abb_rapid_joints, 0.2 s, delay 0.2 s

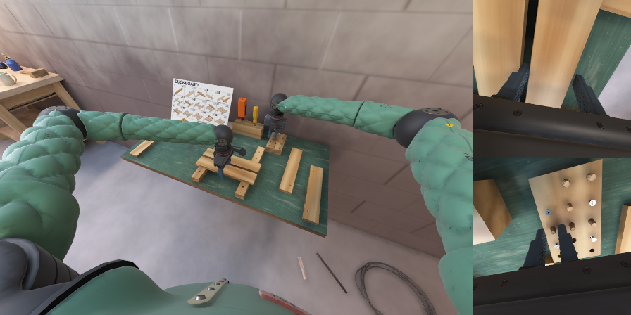R joints 86 24 -100 77 -91 78 -114, 908 -54 62, 0 0 -100, -22 -98 0, 19. L joints 80 49 -99 122 75 -79 -28, 623 164 43, 1 0 -100, -98 22 -1, 67. Torso joints 680. Base. Head 11 45. Camera 144 17 640, 68 13 -72, 18 -98 0
T_ROB_R: MoveAbsJ [85.9,23.7,-100.0,76.9,-91.5,77.5,-113.8], vmax, fine, tool0;
T_ROB_R: g_MoveTo 19.0;
T_ROB_L: MoveAbsJ [80.2,48.7,-99.1,121.6,74.7,-79.4,-27.6], vmax, fine, tool0;
T_ROB_L: g_MoveTo 67.0;
Set_torso [679.6];
Set_base [0.0,0.0,0.0];
Set_head [10.6,45.3];

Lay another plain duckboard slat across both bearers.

T_ROB_R: MoveAbsJ [85.3,23.8,-100.3,77.1,-92.3,76.6,-113.4], vmax, fine, tool0;
T_ROB_R: g_MoveTo 0.0;
T_ROB_L: MoveAbsJ [81.5,48.8,-99.4,122.2,75.7,-79.8,-27.4], vmax, fine, tool0;
T_ROB_L: g_MoveTo 61.3;
Set_base [0.1,0.0,0.0];
Set_head [10.5,45.3];
